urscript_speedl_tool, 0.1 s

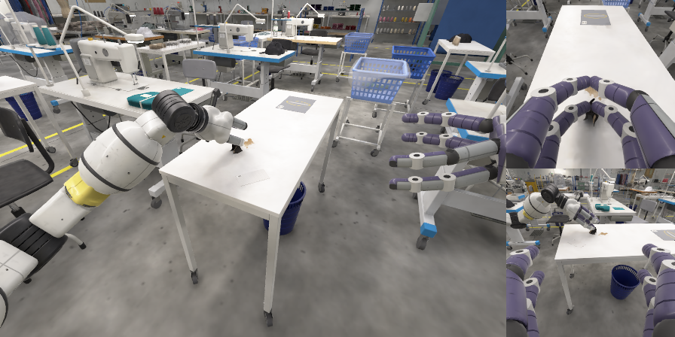R 379 291 486, -79 30 53, 54 -4 84, 202, tips 29 -117 235, 29 116 235, -29 116 235, -29 -116 235. L -68 421 817, 42 56 72, 87 -1 -50, 0, tips 29 8 235, 29 -10 236, -29 -11 236, -29 14 235. Camera 1264, 0 59 81, 100 0 0

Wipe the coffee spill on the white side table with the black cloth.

speedl(in_tool([0.000, 0.000, 0.000, 0.00, 0.00, 0.00]), a=5) # right
rq_move(0) # right
set_thumb([0.000, 0.000, 0.000]) # right
set_index([0.000, 0.000, 0.000]) # right
set_middle([0.000, 0.000, 0.000]) # right
set_ring([0.000, 0.000, 0.000]) # right
speedl(in_tool([0.023, 0.064, 0.172, 0.00, 0.00, 0.00]), a=5) # left
rq_move(255) # left
set_thumb([0.000, 0.000, 0.000]) # left
set_index([0.000, 0.000, 0.000]) # left
set_middle([0.000, 0.000, 0.000]) # left
set_ring([0.000, 0.000, 0.000]) # left
